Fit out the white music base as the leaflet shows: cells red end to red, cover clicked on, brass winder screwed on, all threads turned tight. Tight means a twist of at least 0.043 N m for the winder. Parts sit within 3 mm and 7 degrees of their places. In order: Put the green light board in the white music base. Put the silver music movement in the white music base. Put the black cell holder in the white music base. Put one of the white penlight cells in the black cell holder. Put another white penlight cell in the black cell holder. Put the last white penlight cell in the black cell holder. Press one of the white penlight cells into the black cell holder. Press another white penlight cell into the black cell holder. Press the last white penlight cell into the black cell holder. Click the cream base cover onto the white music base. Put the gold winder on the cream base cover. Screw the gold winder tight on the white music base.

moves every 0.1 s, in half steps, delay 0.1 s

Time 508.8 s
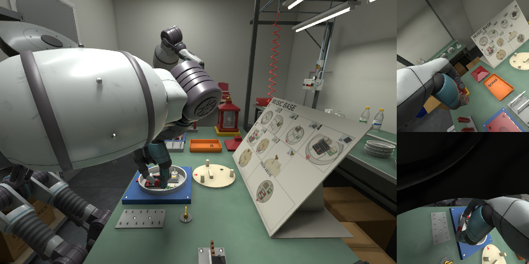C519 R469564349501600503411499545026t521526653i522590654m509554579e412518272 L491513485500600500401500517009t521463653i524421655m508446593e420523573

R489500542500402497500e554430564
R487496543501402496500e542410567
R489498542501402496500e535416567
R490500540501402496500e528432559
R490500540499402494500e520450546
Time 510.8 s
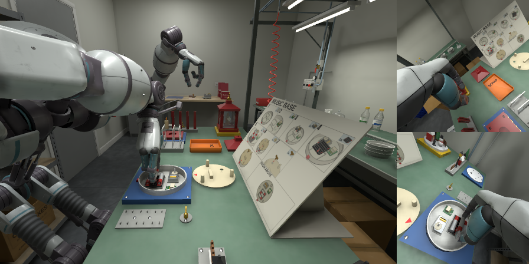C519 R463576374499600509504509400027t521526653i522590654m509556579e426495293 L491513485500600500401500517009t521463653i524421655m508446593e420523573

R498508499500498500500
R498514499
R498516499
R500514500
R500508500
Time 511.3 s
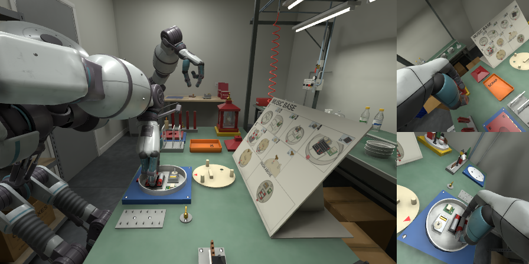C519 R462579373499600509505509401027t521526653i522590654m509556579e426497293 L491513485500600500401500517009t521463653i524421655m508446593e420523573

hold
R500502497
R501502496t502512498
R501502496498500499500
hold
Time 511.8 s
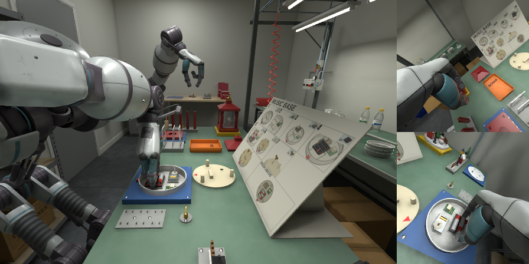C519 R463579373500600508505508400027t522526653i522590654m509556579e426498292 L491513485500600500401500517009t521463653i524421655m508446593e420523573

R499502502496500499500
R499502502494500501500
hold
hold
hold
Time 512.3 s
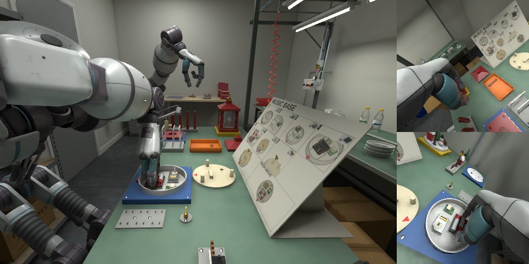C519 R462580373500600505505505400027t522526653i522590654m509556579e427497294 L491513485500600500401500517009t521463653i524421655m508446593e420523573

R500500500500498500500t501509499i501492499
R500500500500496500500t500503500i500497500
Rt500499500i500501500
hold
Rt500499500i500501500
Ri500501500
Rt500497500i500503500
R502498501t500497500i499504500
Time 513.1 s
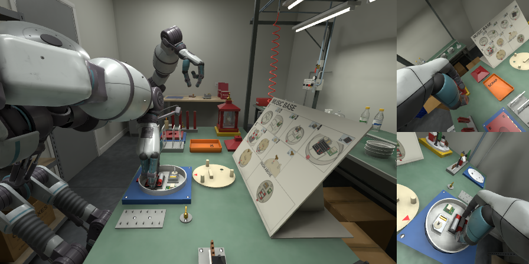C519 R462580373500600505507505400030t522523654i522592655m509556579e427497294 L490513485500600500401500517009t521463653i524421655m508446593e420523573

R500492500i500503500m500500501
R500484500t499505500i500496500m499498514
R500478500t499510500i501492500
R497478500498500499500t499512500i501489500
R494488501t500512499i501489500e495484504
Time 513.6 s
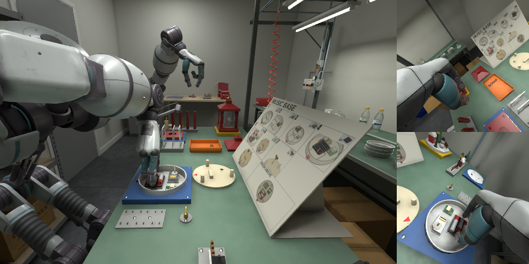C519 R463576373500600505507505400024t521527654i522590655m508554591e426495294 L490513485500600500401500517009t521463653i524421655m508446593e420523573

R492496501497502500500t500511499i501488500
R490500500t500501500i500498500
R490500500t501504499i501496499m500500498
R490500500497502500500t500498500i500498500m500500501
R490500500497504500500t500503500i500496500
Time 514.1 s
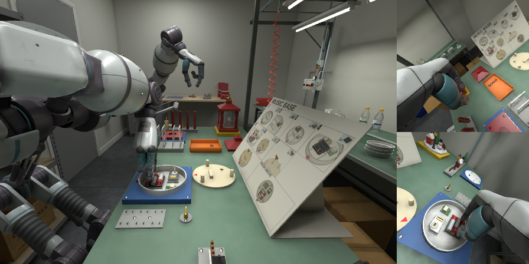C519 R460575373500600504506504400008t521538653i524579654m508554592e426493295 L491513485500600500401500517009t521463653i524421655m508446593e420523573

R490500500
R493502500t500500501i500499500
R497506500t501504499i501495499m500500498
R499514502t500501500i500500501m501500500
R500524500t500504499i500498499m500500499
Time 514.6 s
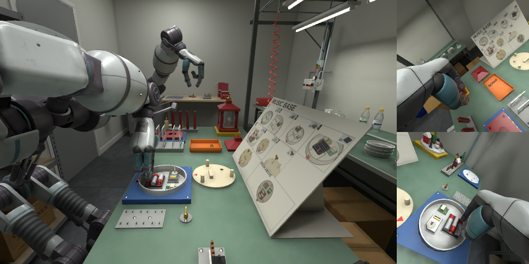C519 R458576373500600503504503400004t522540653i524574654m508554592e427494295 L490513485500600500401500517009t521463653i524421655m508446593e420523573

R500526500t500499501i500502501m500500501
R500524500497500500500i500502500
R499522502494500501500e513496520
R500522503492500501500t500503499i500498499m500500499e513486525
R500522503492500501500t500506498i501494498m500499496e512484524
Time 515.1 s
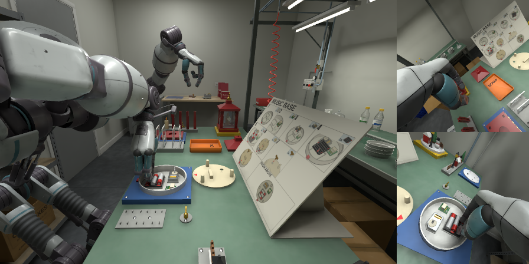C519 R458578373501600500504500400001t522543653i524574654m508554593e428493298 L490513485500600500401500517009t521463653i524421655m508446593e419523573

Rt500505499i501494499
Rt501505499i501495499m500500496
Rt500494502i499507502m500501503
Rt500493502m500500503
R500520493t500492503m500500503
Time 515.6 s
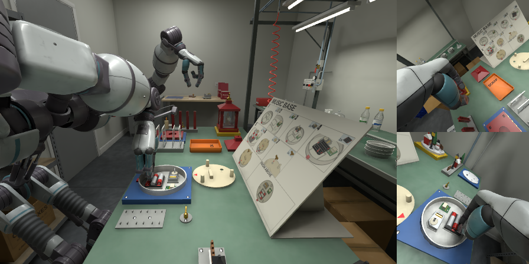C519 R458578374501600499504498400000t522545651i525571654m508554590e428491299 L490513485500600500401500517009t521463653i524421655m508446593e420523573

Rt500492503i499505501m500500501
Rt500492503i499504501
R503502500500500500500t500491502i499503501
Rt500491502i500501500
Rt500492502i500499500
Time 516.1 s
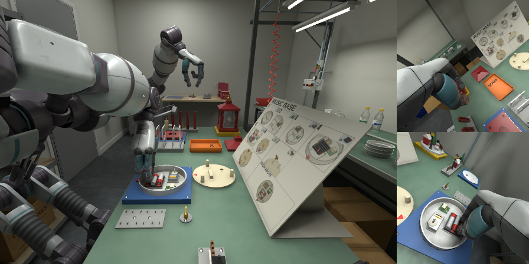C519 R459578374501600499504499400007t521538654i523577655m508554592e428491299 L490513485500600500401500517009t521463653i524421655m508446593e420523573

Rt500498501
Rt500499500
R498508499t500499500
R498518496500500503500t500499500
R496526495t499500500
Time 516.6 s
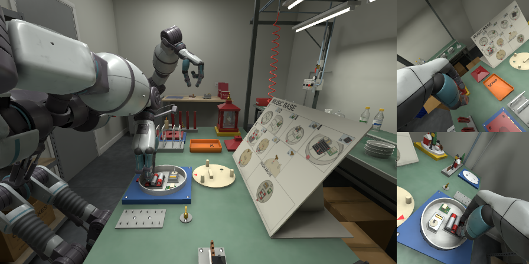C519 R459578374501600499504499400006t521538654i524576655m508554592e428491299 L490513485500600500401500517009t521463653i524421655m508446593e420523573

R495528496498500503500t499500500
R497528498493500502500
Rt499500500
Rt499500500
hold
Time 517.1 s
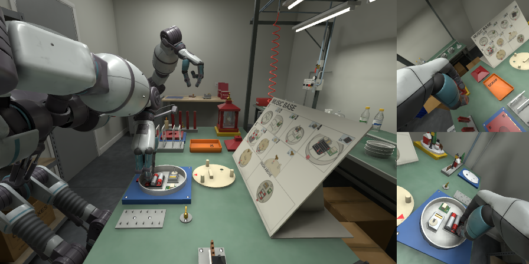C519 R458578374501600499504499400005t522540653i524576655m508554592e428492299 L490513485500600500401500517009t521463653i524421655m508446593e420523573

Rt498500500
R499526494t498498500i500503500
R498518496
R499508494t499501500i500501500
R501494496t499503499i500496499
R505486496t500508498i501490498m500500497
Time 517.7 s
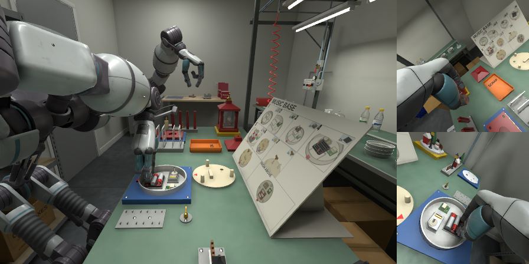C519 R458578373500600498503498400005t522539653i524576655m508554592e428491299 L491513485500600500401500517009t521463653i524421655m508446593e420523573

R516486499t501511497i502488497m500499496e500488510
R524494501
R520502500t499494502i499507502m500500503
R511508498t499492503i498510503m500501504
R504518498
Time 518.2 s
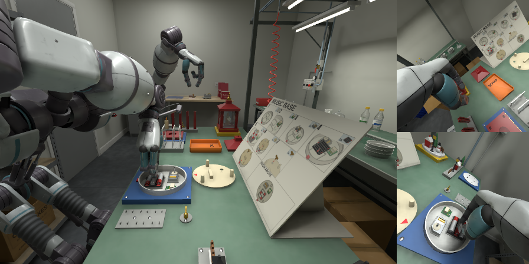C519 R463577373499600497504497400000t522543652i524573654m509554592e429491300 L491513485500600500401500517009t521463653i524421655m508446593e420523573

R500526500
R499526502
R500526500503500500500t500497501i500502500
R501526496507500500500
R501526496509500502500t500495501
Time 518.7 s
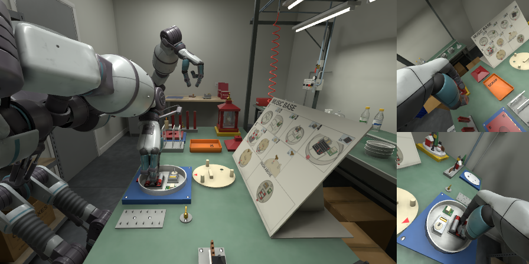C519 R463578373501600500504499400001t521543653i524576655m509554593e429492299 L490513485500600500401500517009t521463653i524421655m508446593e420523573

R501526496t500494501
Rt500495501
Rt500499501
Rt500505499i500498499m500500498
R500524500t500506499i500496499m500500497
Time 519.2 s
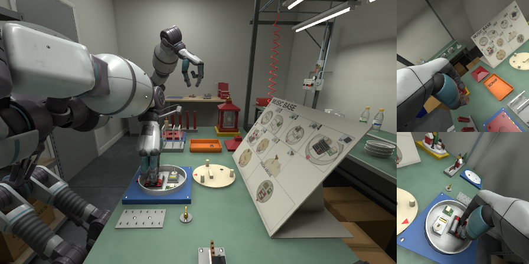C519 R463578373500600501503501400002t522542653i524575654m509554593e428493297 L490513485500600500401500517009t521463653i524421655m508446593e420523573

R500516500t500503499i500498499m500500498
R501506498t500497501i499503501m500500502
R504492498t500499500i499503501m500500502e496488502
R507482498t501504499i500498500m500500499
R516484502t501510498i501492498m500499496
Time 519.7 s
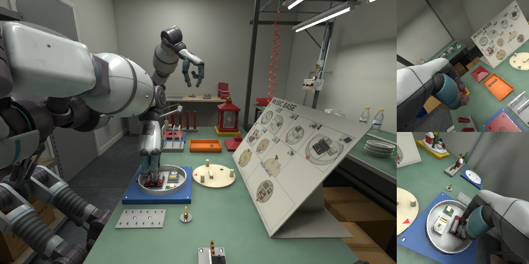C519 R464576373500600502504502400001t521543652i524574654m509554592e427492297 L491513485500600500401500517009t521463653i524421655m508446593e420523573

R523494503t500497501i500501501m500500501
R519504502
R510510500i499506502
R503520500
R501526498
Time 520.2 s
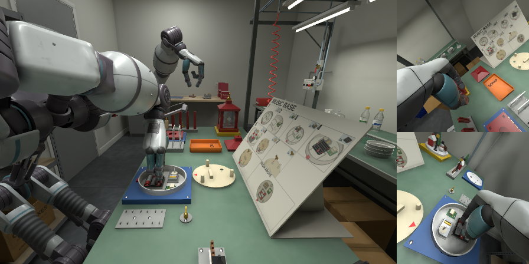C519 R467577373500600502504502400003t521541653i524575655m509554593e429493298 L491513485500600500401500517009t521463653i524421655m508446593e420523573

R500526500498500499500
R500526503497500500500t500499500i500503500
R500526503494498501500
R502526501493498502500
R501526498493500502500t500497501
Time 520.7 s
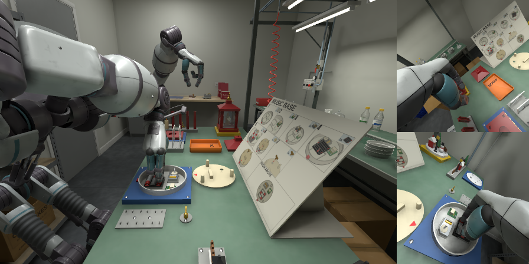C519 R467578374501600498504498400002t521543652i524577654m509554593e430493301 L490513485500600500401500517009t521463653i524421655m508446593e419523573

R501526498t501500500i500498499m500500499
Rt501505499i501493498m500500496
Rt501508498i501490497
R499522494 L505502494
R500514493t501502500i500499500m500499500 L508502483500498500500
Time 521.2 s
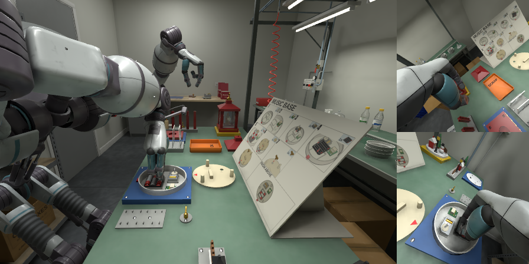C519 R467578374500600498504498400000t522548650i525568652m509554589e431493301 L490513485500600500401500517009t521463653i524421655m508446593e420523573

R503496490497498500500t500492502i499508502m500500502e494490498 L510506460500496500500
R510460480499488502500t500484503i498515503m500500503e474474485 L518518421500490500500
R521424463499472502500t500482502i498517502e449466461 L524536385500486500500
R538408433500450500500t500484501i498515501m500500502e420476427 L526558369502486501500
R553412410502434501500t500487501i498512500e398492400 L525574368500486500500
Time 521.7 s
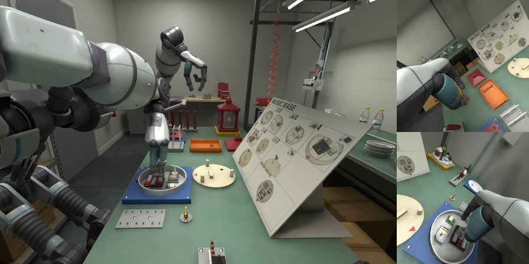C519 R472566367500600497523497403019t522531653i523586655m509554592e421488293 L495520464499600500400499508009t521463653i524421655m508446593e435519562

R561430396502424501500e388518387 L524582373500484500500
R566450394503422500500t500496500e386540388 L525584378500484500500
R566468394503420500500e387558394 L525584381500486500500
R567482392501420498500e391568405 L525586381500486500500
R567494392502420497500e399574418 L525584381498486499500
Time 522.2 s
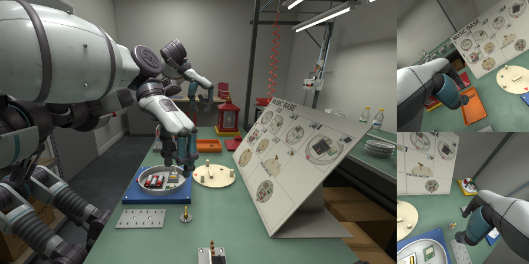C519 R489553340498600498580500441030t521523653i522593655m509554593e394498267 L501542432499600500400499494009t521463653i524421655m508446593e456520539

R563502397504422498500 L524584383500486497500
R559502402504426498500 L523582384501488498500
R555500414504434495500 L524582383500486500500e552498392
R542502434504452495500 L525586378498486499500e544488385
R526500459502470497500e490538487 L524582383498486499500e538502381
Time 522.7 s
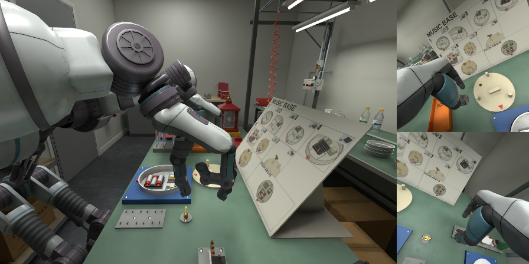C519 R503554317500600499600500496030t521523653i522593655m509554593e380512256 L508564401499600501402499482009t521463653i524421655m508446593e471522510

R512500481502486497500e499532492 L515560414498490499500
R504504495501494498500e496516495 L511534453498494499500
L504512485
L498502499
hold
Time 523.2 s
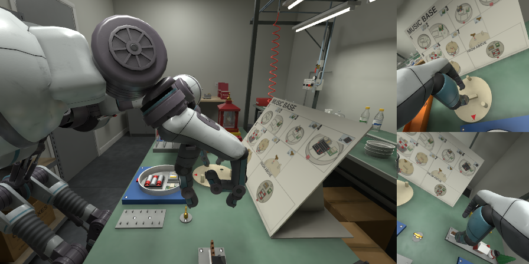C519 R505553315501600500600499504030t521523653i522593655m509554593e380516255 L510573389499600500403499477009t521463653i524421655m508446593e476524497

hold
hold
hold
Rt500498500i500503500m500500501
Rt500490502i501512502m499501516
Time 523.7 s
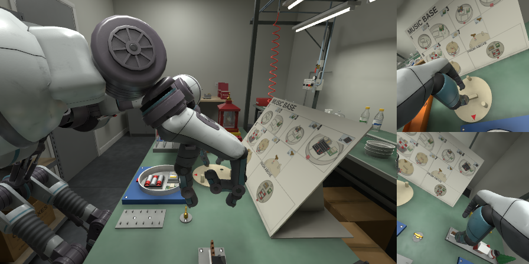C519 R505554315501600500600499503031t521523653i522594655m509554593e380516255 L510573389500600500403500477009t521463653i524421655m508446593e476524497

Rt500477502i506524502m498521544
Rt500469499i510530499m497548556
Rt500474497i508522498m499566542
Ri507513497m502557518
Rm503533503
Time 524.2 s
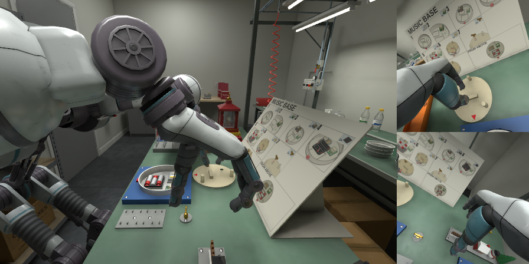C519 R505554315501600500600499503114t521488652i531628654m507617655e380516255 L510572389500600500403500477009t521463653i524421655m508446593e476524497

hold
hold
hold
L500504500
L500510500
L499522502
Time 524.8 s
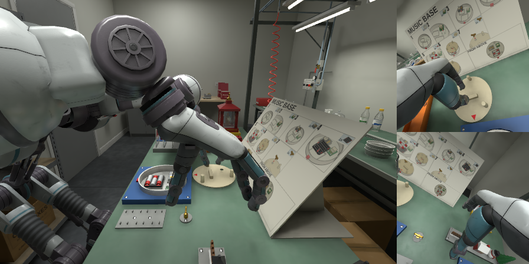C519 R505554315501600500600499503119t521486652i534628654m509630655e380516255 L510573389500600500403500477009t521463653i524421655m508446593e476525497

L499532502t500498500i500501500
L499538502t500495500i500504500
L498536499t500495500
L500526500t500495500i500505500
L500514500t500501500i500505500
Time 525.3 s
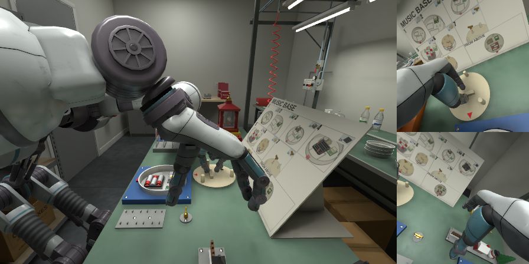C519 R505554315501600500600499503119t521486652i534628654m509630655e380516255 L510581389500600500403500477002t521458653i524425655m508446593e476530498

L500506500i501505500
Lt500501500i500501500
Lt501491498i501507498m500500499
Lt501483495i502513495m501500496
Rt500506501i500499500m500499500 L500500500t502478493i503519492
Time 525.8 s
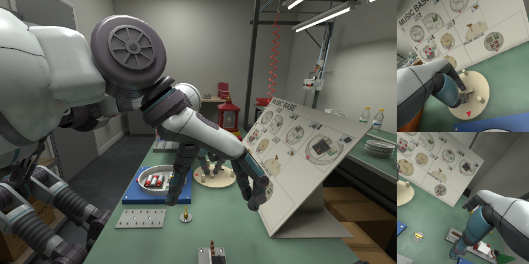C519 R505554315501600500600499503119t521486652i534628654m509630655e380516255 L510582389500600500403500477000t521457653i524430655m508446591e476530498

Rt500509501i500495500m500495500 L498492499m500500496
Rt500512501i500493500m500492500 L491476496m500500496e499482494
Rt500511501i500494499m500490500 L461450485500502500500i503518493m500500496e498462489
Rt500511500m500489500 L424430475m500500496
Rt500511500i500495499m500489500 L388434462500504500500
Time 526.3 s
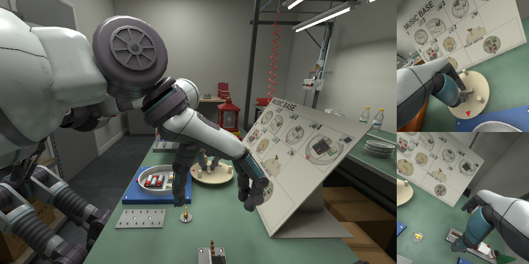C519 R505554315501600500600499503095t521502654i533617655m509619655e380516255 L502573386500600500403500478000t521456653i524430654m509446585e476524495

Rt500511500i500493500m500489500e500500500 L367456454502504501500m500500496e503460440
Rt500511500i501490500m500489500 L360480449502504501500e495422431
Rt500510500i501490500m500489500 L370492454502504501500m500500496e479380431
Rt500509500i500490500m500489500 L404498467e473386447
Rt500508500i500490500m500489500 L443500482m500499498e477422465
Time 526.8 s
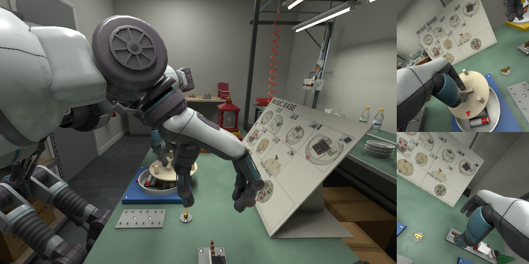C519 R504554315501600500600499503064t521518653i534603655m509601655e380516255 L471567375501600500402501481000t521456653i524430654m509446580e473503480

Rt500508500i500490500m500489500 L478500493e488464486
Rt500508500i500489500m500489500 Le495488496
Rt500509500i500489500m500489500
Rt500509500i500489500m500489500
Rt500510500i500489500m500489500
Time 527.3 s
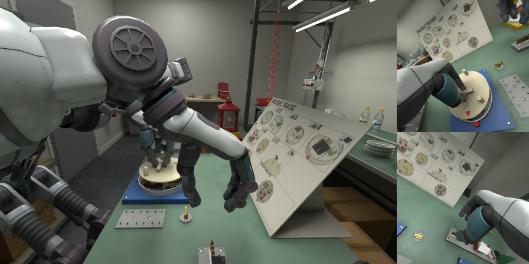C519 R505554315501600500600499503034t521530654i534587655m509584655e380516255 L468567374499600500402500481000t521456653i524430654m509445579e472498478

Rt500510500i500493500m500494500
Rt500504500i500493500m500495500
R500500500t500504500
Rt500503499i500496499m500497499
Rt500502500m501500500
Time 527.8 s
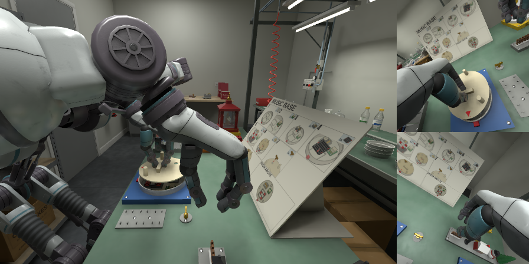C519 R505554315501600500600499503014t522540653i534576655m509575654e380516255 L468567374499600500402499481000t521456653i524430654m509445579e472499478

hold
Rm500501500
L500502500
L497504500
L494510501500498497500
L494518501501496496500
L494524501
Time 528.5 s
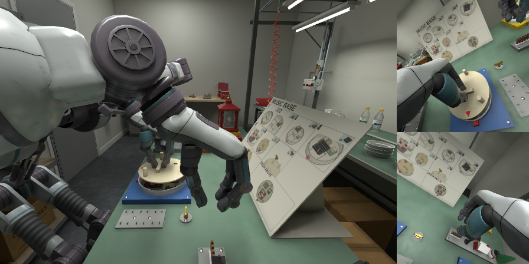C519 R505554315501600500600499503015t522540654i534575654m509576654e380516255 L467569374501600500402501480000t521456653i524430654m509445579e472499477

L497524500
L500520500498500499500
L500514500
hold
hold
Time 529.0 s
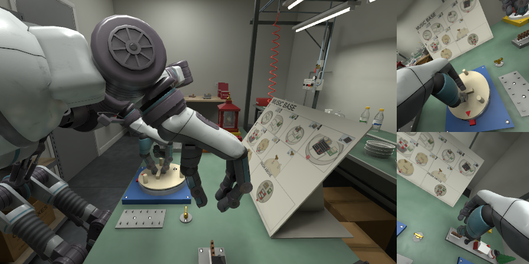C519 R505554315501600500600499503015t522540654i534575654m509576654e380516255 L467574374502600500402502479000t521456653i524430654m509445579e473502476

hold
L500502500
hold
L500506500
L500510500
L500514500
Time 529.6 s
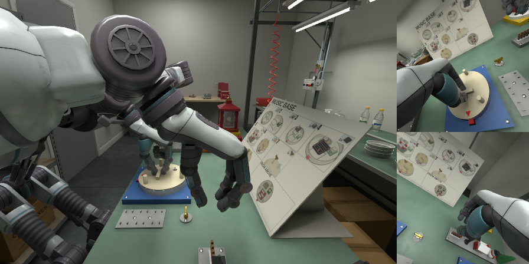C519 R504553315501600500600499503015t522540654i534575654m509576654e380516255 L467574374502600500402502479000t521456653i524430654m509445579e473502476

L500520500
L500524500e502506494
L500528500e502506494
hold
L501530498
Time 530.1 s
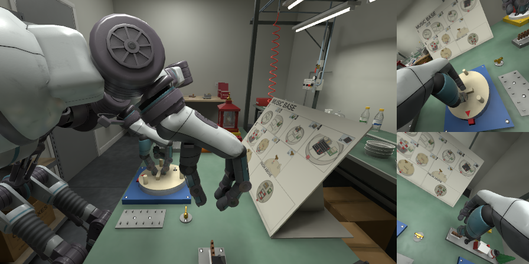C519 R504553315501600500600499503015t522540654i534575654m509576654e380516255 L467574374502600499402502479000t521456652i524430654m509445579e473502477

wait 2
L501524498
L501516498t502485496i502514495
L500510500t501495499i501505499
L500504500t500501500i500499500
L500504500
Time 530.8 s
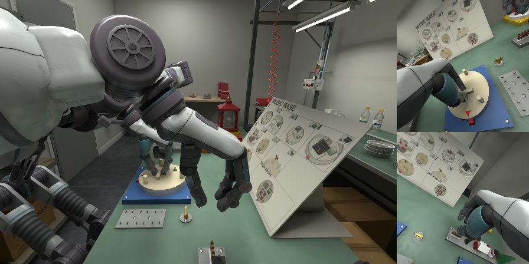C519 R504554315501600500600499503015t522540654i534575654m509576654e380516255 L467574374502600499402502479000t521456653i524429655m509445579e473502477

Lt500501500i500499500
L500504500t500501500
Lt500503500i499497500
Lt500505500i499496500
Li499495500
R499502502 L500502500t500505500i499496500
R494506508 L500494500i499496500
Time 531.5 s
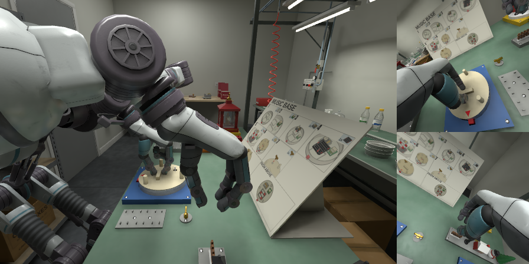C519 R504553315501600500600499503015t522540654i534575654m509576654e380516255 L467574374502600500402502479005t521460652i524425654m509445579e473502476

R487514520 L500480503t500505500i499495500m500500502
R471534548501498496500 L505448516t501506501i499494500m500501506e486468522
R453556578500496493500 L511420536t501508501i499492500m500501505
R444570590499496492500 L522400577500504500500t501509501i499491500m500501509
R447570590500496493500 L534398617502506501500t500510500i499490500m500500505e461470644
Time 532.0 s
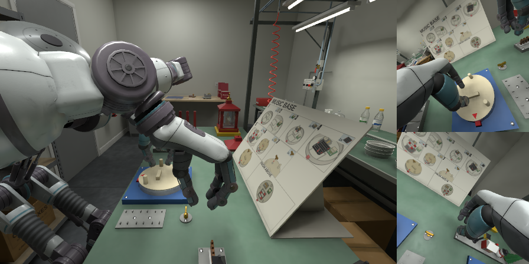C519 R497562326504600500600496505015t522540654i534575654m509576654e378519254 L468562379502600500402502479018t521469653i523416654m509446584e469495487

R465550566501496496500 L546398641502506501500t500507500m500499505e447476668
R481528538 L545406645500506500500m500500503e440496671
R493510512 L545430645500506500500m500500504e435516664
L544456644502508501500e433534655
L545478645502508501500e427546646
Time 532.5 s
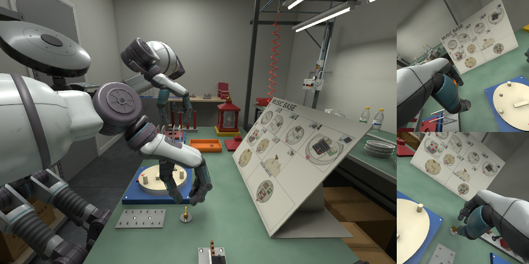C519 R490571338507600500599493507015t522540654i534575654m509576654e378521253 L479540415501600499401501485031t521477653i522407655m509446592e454496530

L547492646502506501500e424556633
L547500646502506501500e417560625
L545502645500506500500e411562613
L544500644501506498500e409562604
L544500644501506498500
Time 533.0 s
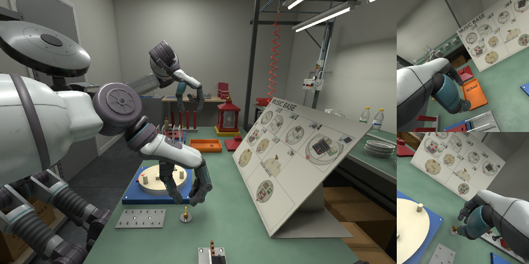C519 R491571338507600500599493507015t522540654i534575654m509576654e378521253 L491538453500600499400500492031t521478653i522407655m509446593e431512562

L543500638502506501500e422568573
R500502500 L539502627502506501500
L529500590
L516498552501502498500
L504500518
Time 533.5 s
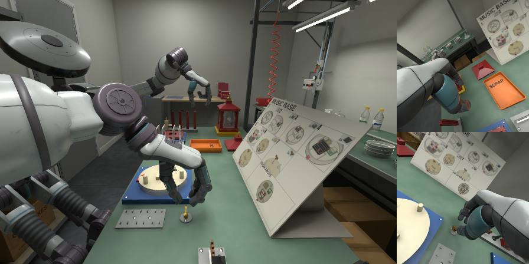C519 R490571339507600500600493507015t522540654i534575654m509576654e378521253 L500538484500600500400500497031t521478653i522407655m509446593e416524575

hold
hold
hold
hold
hold
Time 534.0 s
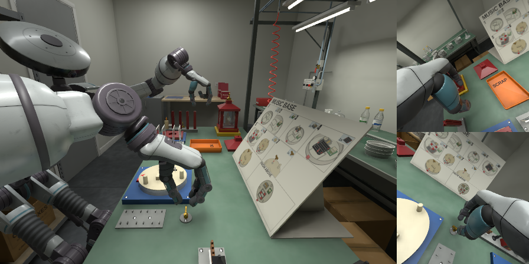C519 R490571338507600500600493507015t522540654i534575654m509576654e378521253 L500538485500600500400500497031t521478653i522407655m509446593e415524576

R500504500
R500510500
R500524500e500500500
R500534500500502500500t500503499m500498500
R502538501t500506499i500496500m500495500
